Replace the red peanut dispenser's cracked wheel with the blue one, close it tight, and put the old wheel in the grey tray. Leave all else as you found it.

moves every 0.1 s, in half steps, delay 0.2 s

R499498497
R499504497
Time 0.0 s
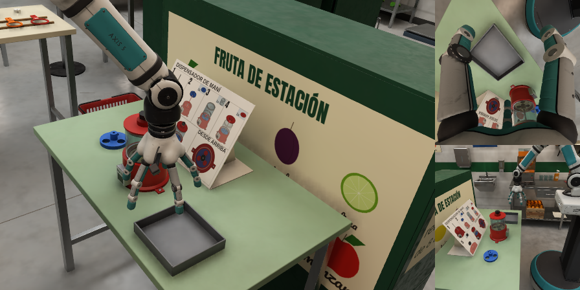C532 R481655447500600500444500583158t500410647i585472647m553573647r447573647l415472647e413521421

R498516499e500518500
R498532499e500536500
R498546499e502546501
R499552497e507548503
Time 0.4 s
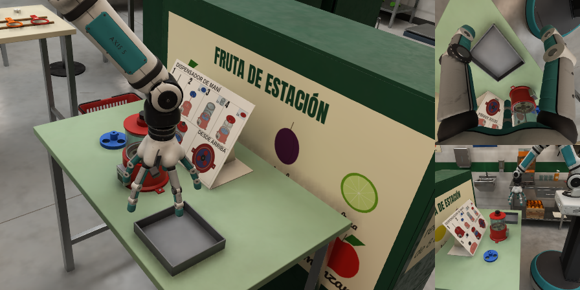C532 R481658447500600500444500583158t500410647i585472647m553573647r447573647l415472647e414522422

R499548497e504544502
R499538497e500540500
R498536499e500540500
R498534499e498540499
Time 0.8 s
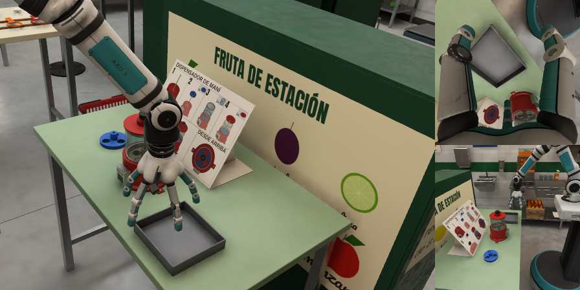C532 R481669447500600500444500583158t500410647i585472647m553573647r447573647l415472647e414532422

R501524498e493536497
R501508498
hold
hold
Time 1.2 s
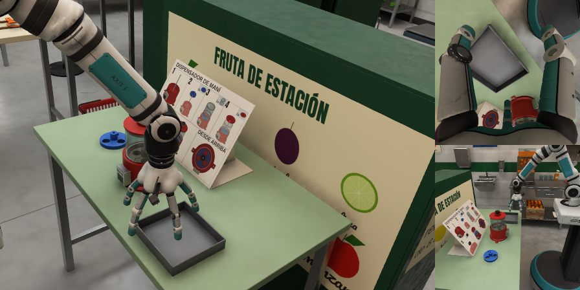C532 R481675447500600500444500583158t500410647i585472647m553573647r447573647l415472647e413540421

hold
hold
R500484513502518496500t500502500i498501500m499498500r501498500l502501500
R504466530504536491500t500506500i494502500m497495500r503495500l506502500
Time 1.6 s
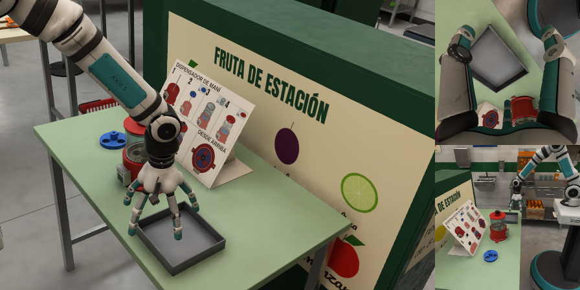C532 R481675447500600500444500583158t500410647i585472647m553573647r447573647l415472647e413541421

R505446551509556489500t500509500i492503500m495493500r505493500l508503500
R503432565513574486500t500510500i491503500m494492500r506492500l509503500
R500426572517582488500t500509500i491503500m494492500r506492500l509503500
R494426570520582489500t500507500i490503500m494492500r506492500l510503500
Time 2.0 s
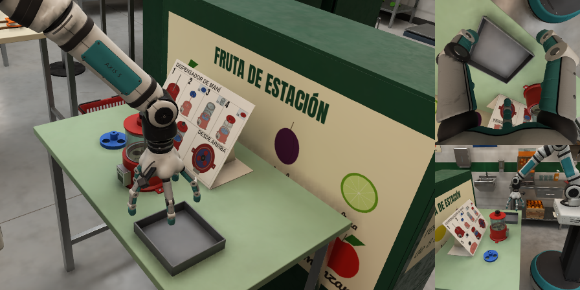C532 R482667455507600503474498597148t500418647i578475647m548566647r452566647l422475647e408538422

R491430568524580491500t500505500i490503500m494492500r506492500l510503500
R484434568527580495500t500505500i490503500m494491500r506491500l510503500
R480438568529580498500t500506500i490503500m494491500r506491500l510503500
R476442566531580503500t500507500i490503500m493491500r507491500l510503500
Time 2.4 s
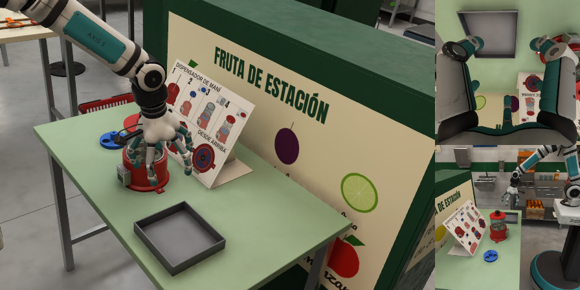C532 R481651471519598510533484593125t500428647i566479647m541556647r459556647l434479647e397534421

R471446564532578506500t500508500i489504500m493491500r507491500l511504500
R467452562533578509500t500508500i489504500m493491500r507491500l511504500
R464458560534578513500t500509500i489504500m493491500r507491500l511504500
R462464559533576515500t500509500i489503500m493491500r507491500l511503500
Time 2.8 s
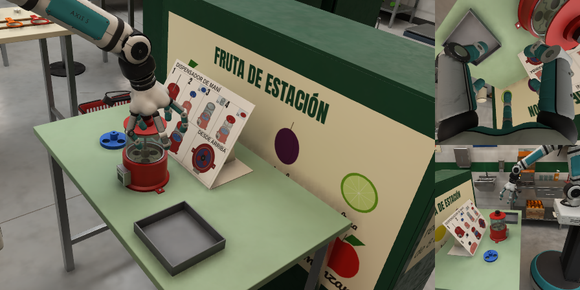C532 R475639486526595519579468553100t500437647i553483647m533545647r467545647l447483647e389532419

R458470558534578518500t500509500i489503500m493491500r507491500l511503500
R454474556534578522500t500509500i489503500m493491500r507491500l511503500
R453478555532578526500t500510500i494502500m497495500r503495500l506502500
R451482554532578526500t500510500i496502500m498496500r502496500l504502500
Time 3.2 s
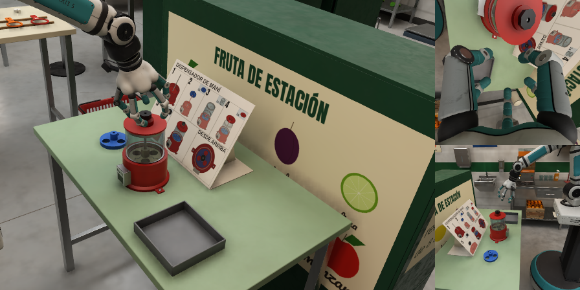C532 R467632500528593526596474492075t500448647i540487647m525534647r475534647l460487647e385531418

R448486551531576528500t500511500
R447488548531574529500t500506500
R459492536524558524500t500502499i497501499m498498499r502498499l503501499
R473496521515536516500t500502500i499500500m499500500r501500500l501500500
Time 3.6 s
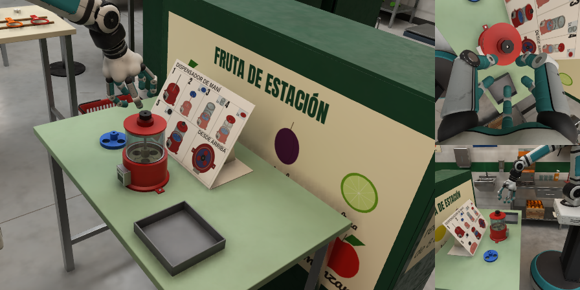C532 R455629512526591532578500437059t500461647i535489647m522529647r478529647l465489647e382531418

R485498509507518508500t500502500
hold
R499498497502502501500
hold
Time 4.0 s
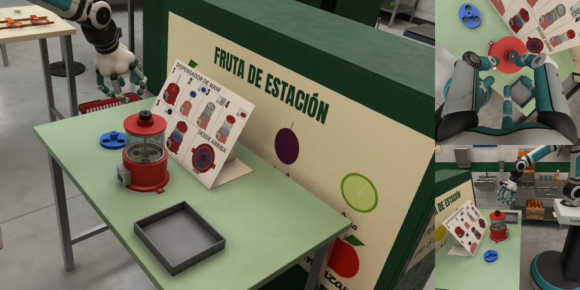C532 R450628517525591534559514420056t500464647i534489647m521529647r479529647l466489647e381531418

hold
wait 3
R500496496
hold
hold
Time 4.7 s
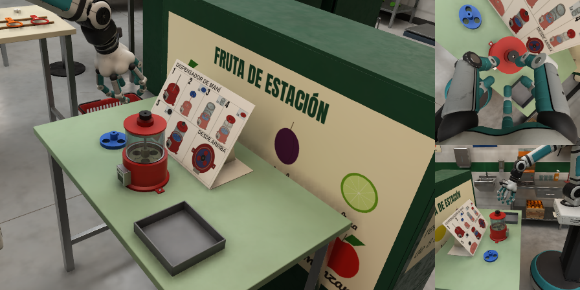C532 R450628517525591534559514420056t500464647i534489647m521529647r479529647l466489647e381531418

hold
R507504503498514510500
R516508509495532520500
R527516519494550528500
R533522524491566533500
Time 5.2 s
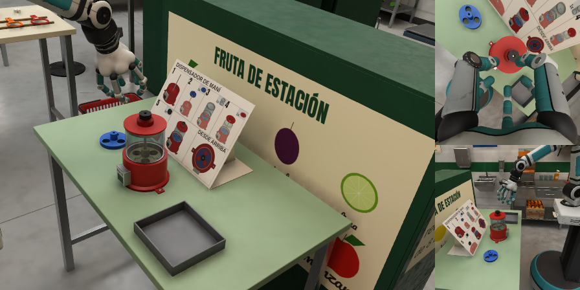C532 R451629517522592531552516416056t500464647i534489647m521529647r479529647l466489647e384532422

R535530525486576535500
R533536524483578532500
R528544520481576527500
R520550514481568522500
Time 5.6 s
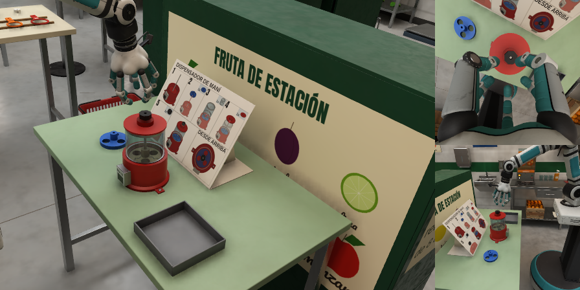C532 R457633521512598517509516402056t500464647i534489647m521529647r479529647l466489647e393536434

R510546507487544514500
R504540502496520505500
R499532497500508500500
R498528495500502500500
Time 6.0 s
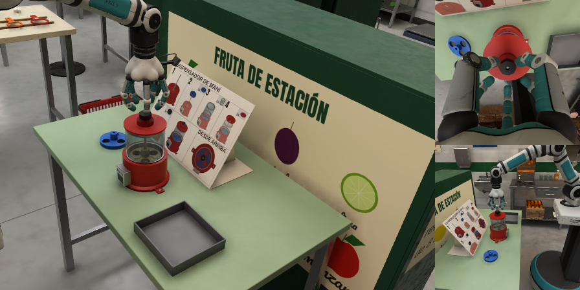C532 R461644525500600500461500408056t500464647i534489647m521529647r479529647l466489647e404546447

R499516497
hold
hold
hold
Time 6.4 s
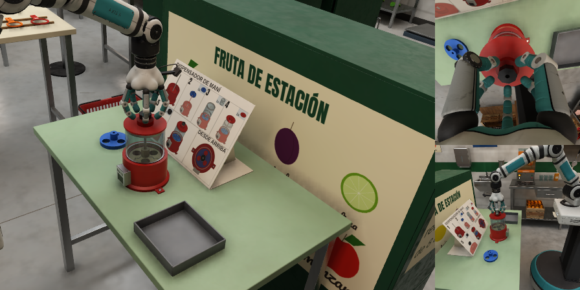C532 R461650525499600500458499409056t500464647i534489647m521529647r479529647l466489647e405548449

hold
R502500496t500502500i497501500m499498500r501498500l503501500
Rt500506500i494502500m497495500r503495500l506502500
R500500496500498500500
R499498497t500506500i494502500m497495500r503495500l506502500
Rt500506500i494502500m496495500r504495500l506502500
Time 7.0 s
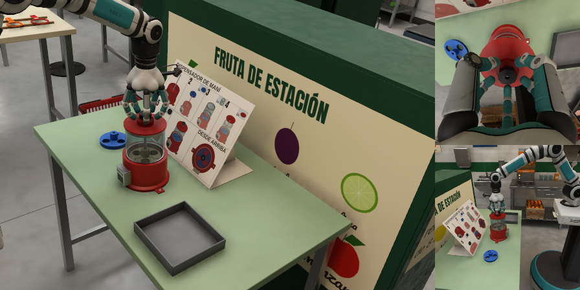C532 R461650525500600500458500409051t500466647i532490647m520528647r480528647l468490647e405548449

Rt500505500i494502500m496495500r504495500l506502500
R499498497500498500500t500506499i494502499m496495499r504495499l506502499
Rt500506499i498501499m496495499r504495499l506502499
Rt500501500m498497499r501499499l501500499
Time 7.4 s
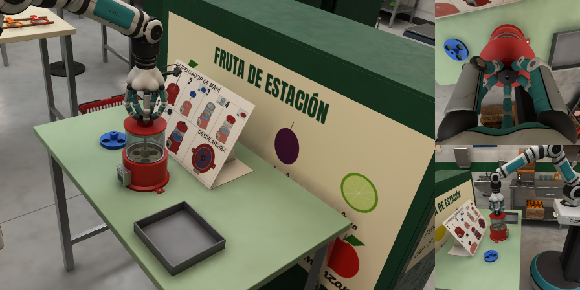C532 R461650525500600500459500409037t500474647i525492647m516522647r484522647l475492647e405548449

R500498496500498500500t500510495i483505492m491487492r510487492l516505492
Rt500520488i470509481m483476481r518475481l529509481
R499498497500492500500t500527482i462512471m478469472r523468472l538512471
R499496497500456500500i463512472m479470474r523470473l537512472
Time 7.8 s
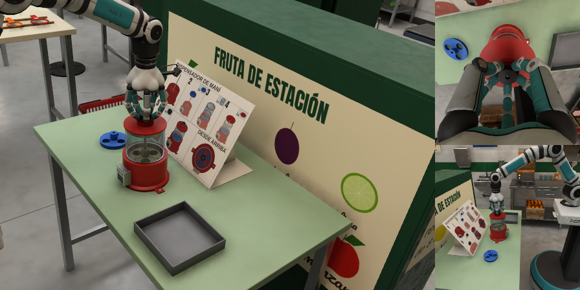C532 R461651525500600500460499408031t500476647i524493647m514519647r486520647l477492647e405548450

R499496497500416500500
R499496497500396500500t500525484
R500496496502394501500l537510473
R500496496502394501500
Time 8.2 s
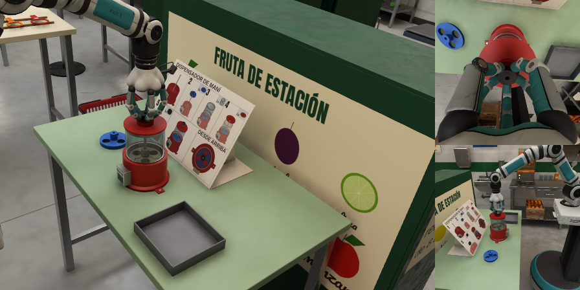C532 R461651525500600499491499400029t500478645i522493646m513518646r486518646l478494646e405548450

R500496496500394500500
R499496497500394500500
R499496497500394500500
R500496496502394501500
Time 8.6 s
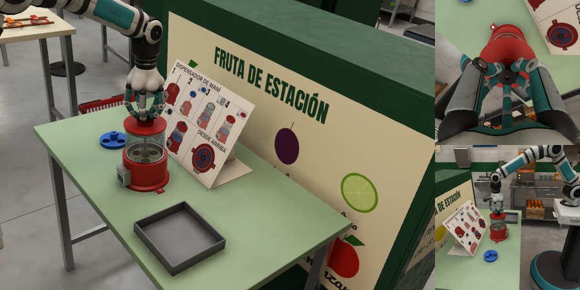C532 R461651525500600499565500424029t500478646i522493646m513518646r486518646l478493646e405548450

R500496496502394501500
R500496496500394500500
R500496496500394500500
R500496496500394500500
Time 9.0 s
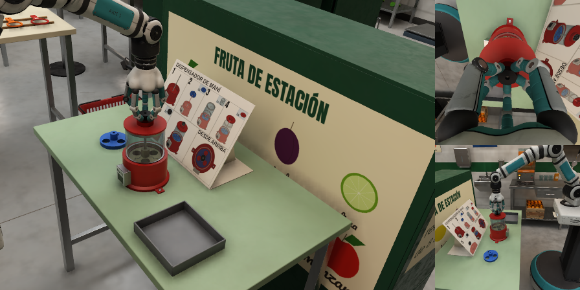C532 R461651525500600500600500493029t500478646i522493646m513518646r486518646l478493646e405548449

R500496496500394500500r524471473
R499496497500394500500
R499496497500394500500
R499496497500394500500
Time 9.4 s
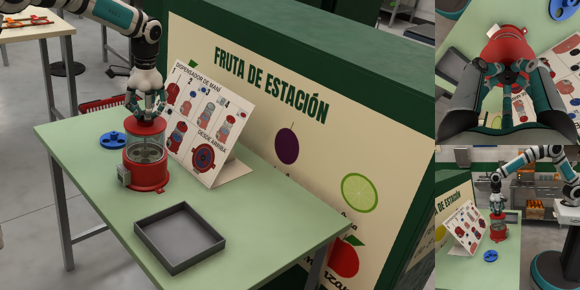C532 R461651525500600500575500566029t500478645i522493646m513518646r486518646l478493646e405547449

R501496498500394500500
R502496496500394500500
R500496496500394500500
R499496497500394500500
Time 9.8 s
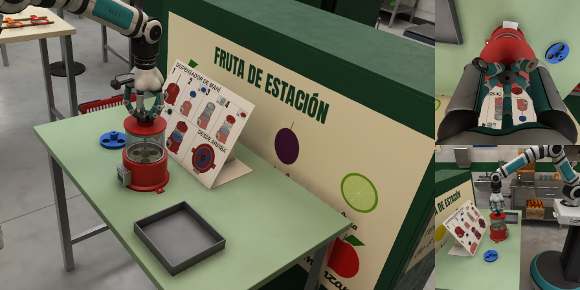C532 R461651525500600500505500600029t500478646i522493646m513518646r486518646l478493646e405547449

R499496497500394500500
R499496497500394500500
R499496497500394500500
R499496497500392500500
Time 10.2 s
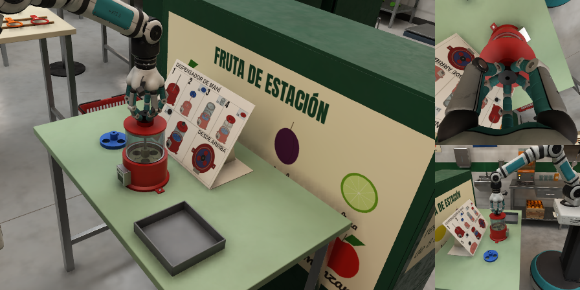C532 R461651525500600500433500574029t500478645i522493646m513518646r486518646l478494646e405547449

R499496497500392500500m478471474r524471473l537509473
R499496497500394500500
R499496497500394500500
R499496497500394500500
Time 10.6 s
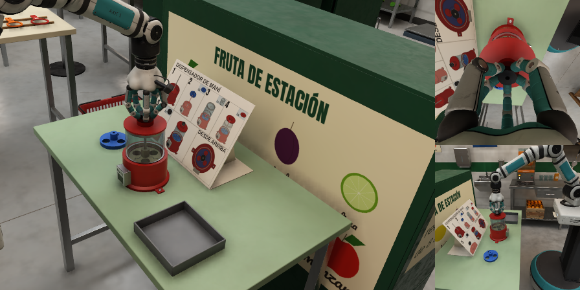C532 R461651525500600500400500503029t500478645i522493646m513518646r486518646l478493646e405548449

R499496497500422500500
R499496497502464501500
hold
hold
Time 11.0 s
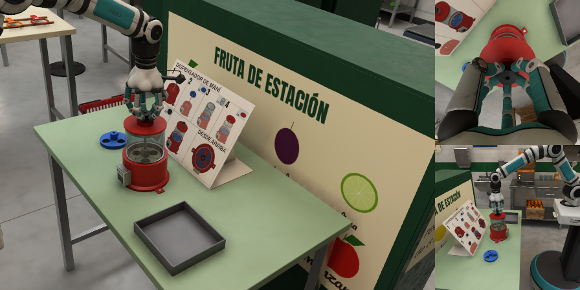C532 R461651525500600499422499437029t500478645i522493646m513518646r486518646l478493646e405548450

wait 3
R499494497
Ri464512473r525472473l537508473
hold
hold
Rt500519489i473509483m483478484r519479483l528506483
R499494497501502498500t500506497i491503496m495493496r506493496l509502496
Rt500499500i500500501m500499500r500500501l500500501
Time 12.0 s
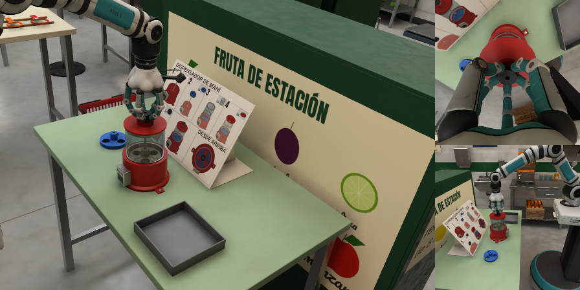C532 R461651525499600500425499434029t500478646i522493646m513518646r486519646l478493646e405548449

Ri500500499m500500499r500501500l499500500
Rt500500499i500500499m500500499r500500499
R499496497500508500500t500500499i500500499m500500499r500500499l500500499
R499496497500546500500t500497499i502499499m501502499r499502499l498499499
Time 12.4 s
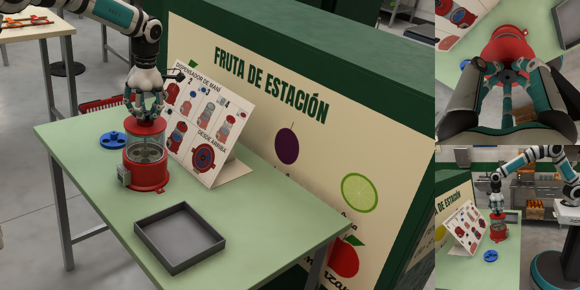C532 R461650525500600500424500435033t500476646i525492647m515520646r485520647l476493647e405547449

R499496497500584500500t500493500i505498499m503506500r496505499l494497499
R500498496500602500500t500494501i505498500m504506500r497505500l493497499
R500498496500606500500l496498500
R499498497500606500500m501501501
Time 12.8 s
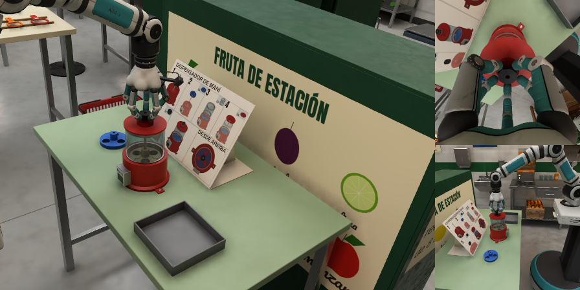C532 R461650525500600500404500472042t500471645i528491646m517523646r483523646l473491646e405547449

R499498497500606500500
R499498497500606500500
R499498497500606500500
R499498497500606500500
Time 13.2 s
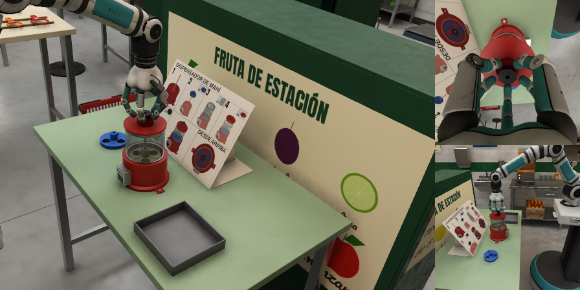C532 R461650525500600500413500549047t500469646i530490646m519526647r482525646l470490646e405547449

R499498497500606500500
R499498497500606500500
R499498497500606500500
R499498497500606500500
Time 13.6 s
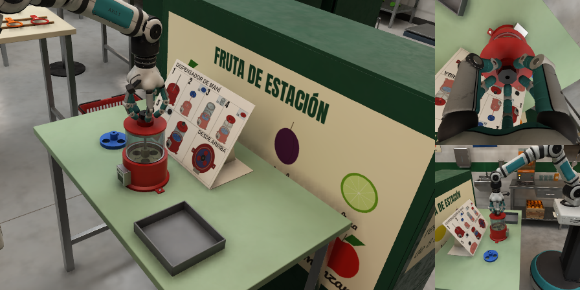C532 R461650525500600500474500596046t500469646i530490646m519525647r482525646l470490646e405547449

R499498497500606500500
R499498497501606498500
R501498498501606498500
R500498496502606501500
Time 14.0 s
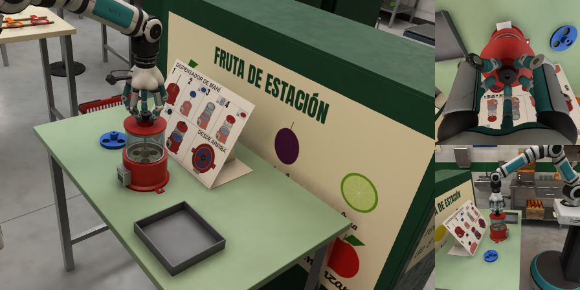C532 R461650525500600499550500586046t500469646i530490646m519525647r482525646l470490646e405548449

R500498496502608501500
R499496497500608500500
R499496497500606500500
R499498497500606500500
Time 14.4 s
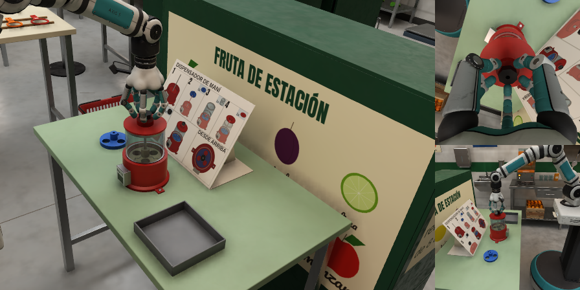C532 R461650525500600500597500524046t500469646i530490646m519525647r482525646l470490646e405547449

R499498497500606500500
R499498497500606500500
R499498497500606500500
R499498497501606498500
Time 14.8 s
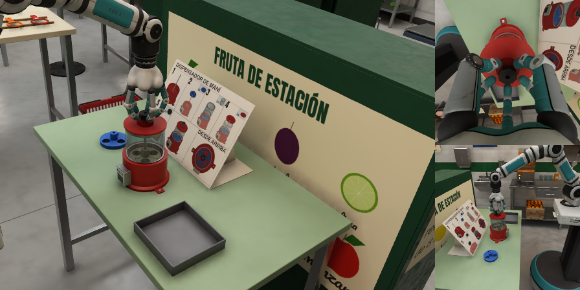C532 R461650525500600499585500447046t500469646i530490646m519525647r482525646l470490646e405548449

R499498497501606498500
R499498497500606500500
R502498496500606500500
R502498496500606500500
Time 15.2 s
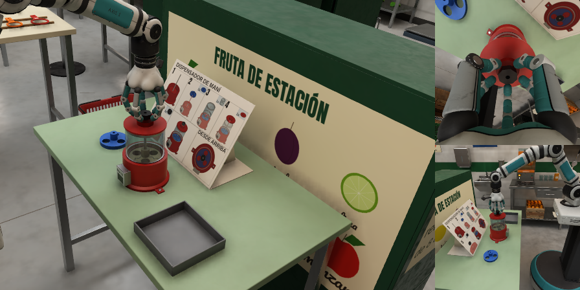C532 R461650525500600500522500402046t500469646i530490646m519525647r482525646l470490646e405547449

R499498497500578500500
R499498497500536500500
hold
hold
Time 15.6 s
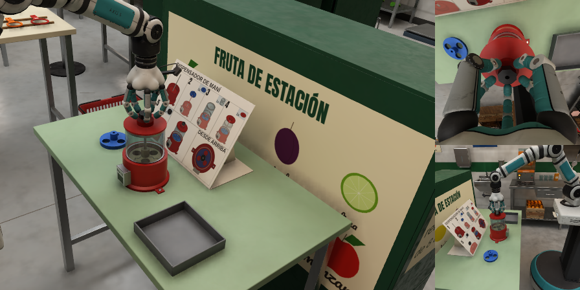C532 R461650525499600500459499409046t500469646i530490646m519525647r482525646l470490646e405548449

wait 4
Rt500501500i499501500m498498499r500499500l501501500
R499498497500498500500t500504500i496502500m497495499r502496500l504501500
Rm497496500
Rt500504500i496501500m497497500r502497500l504501500
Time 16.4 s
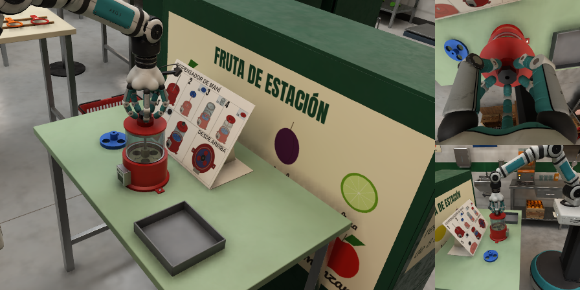C532 R461650525500600499458499409045t500469646i530490646m518524646r482525646l470490646e405548449

R499498497501498498500t500504500i496501500m497497500r503497500l504502500
Rt500504500i496501500m497496500r503497500l504502500
R499498497502498501500t500504500i496502500m501500500r503497500l504502500
R499498497502492501500t500499500i495502500m501500500r503496500l500500501
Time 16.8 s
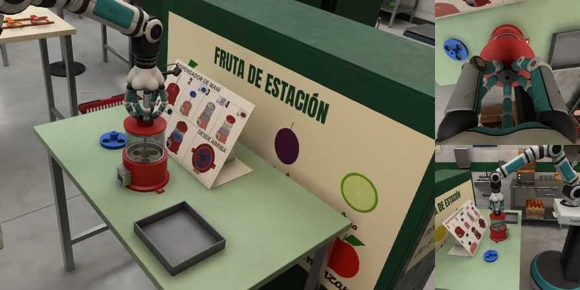C532 R461650525500600500459500409034t500475647i524492647m515521647r485521646l475492647e405548449

R499498497500456500500t500505497i494502497m495493496r504494497l506502497
R499498497500416500500t500516492i480506488m485480487r512482488l521507488
R499498497500398500500t500525486i468509477m479471477r520473477l533512477
R499498497500394500500t500527483i465510473m477469473r523471473l535513473
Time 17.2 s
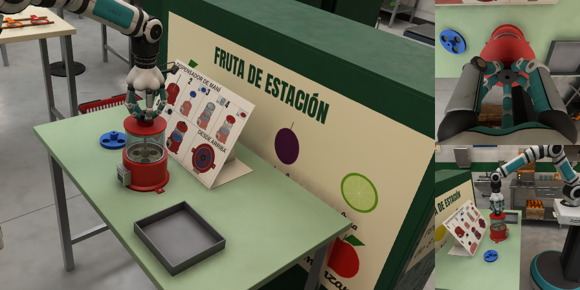C532 R461650525500600500481500402032t500476646i523493647m514520646r486519647l477492646e405548449

R499496497500392500500t500526484i465509474l534514474
R500496496500394500500
R500496496500394500500i465508475l533515475
R500496496500394500500r523472474
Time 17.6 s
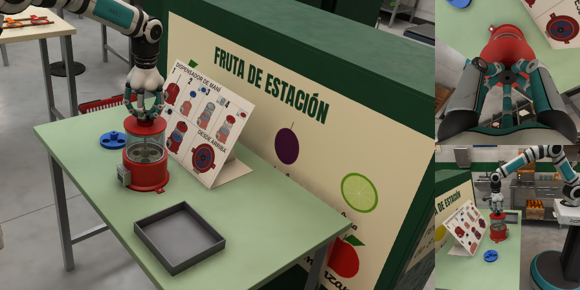C532 R461650525500600499557499418029t500478645i521495645m514519646r486518646l479491646e405548450

R500496496500394500500
R500496496500394500500
R500496496500394500500
R500496496500394500500i465507474l533516474
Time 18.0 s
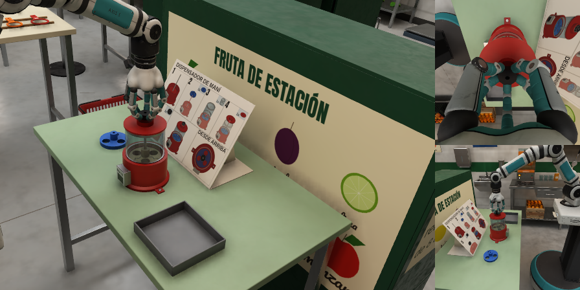C532 R461650525501600500598499482029t500478645i521495645m514519646r486518646l479492646e405547449

R500496496500394500500
R500496496500392500500
R501496498500392500500
R501496498500394500500
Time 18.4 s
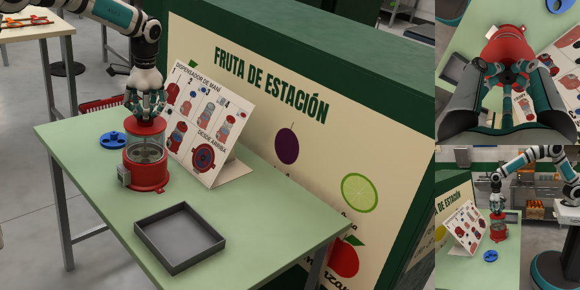C532 R461650525501600500581499558029t500478645i521494645m514518646r487518646l478492646e405547449

R501496498500394500500
R501496498500394500500i465506474r523472473
R499496497500394500500
R499496497500394500500
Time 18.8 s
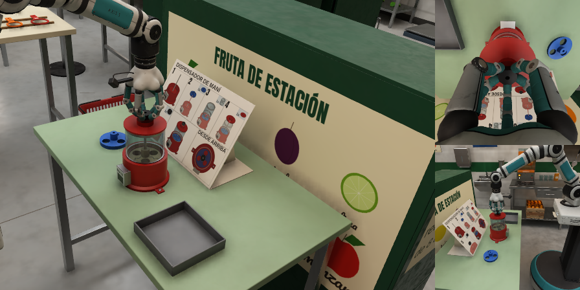C532 R461650525500600500515500599029t500478645i521494645m514518646r487518646l478492646e405547449

R499496497500394500500m476471473l533516474
R499496497500394500500
R499496497500394500500
R499496497500394500500
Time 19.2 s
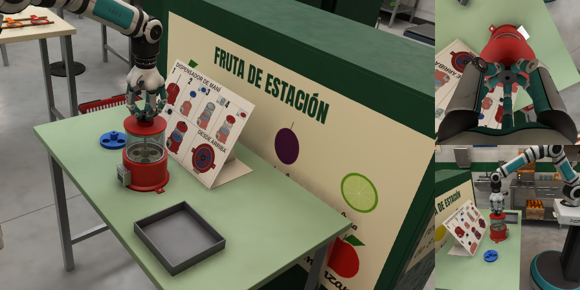C532 R461650525500600500440500580029t500478645i521494645m514518646r487518646l478492646e405547449

R499496497500394500500
R499496497500394500500
R499496497500392500500i464505474m475472474r524472473l532517474
R499496497502392501500
